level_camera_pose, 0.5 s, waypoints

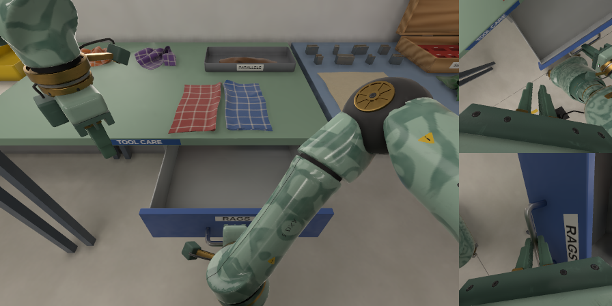R 12 524 203, -1 83 55, -1 -55 83, 12. L -218 268 272, 0 100 0, 68 0 -74, 13. Base. Head 0 46. Camera 1283, 0 72 69, 100 0 0
R503631301499583555499445583012 L445567318500600500568500426013 B500500500 E500500

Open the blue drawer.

R503630294500585552499448585000 L446567318500600500568500426013 E499500
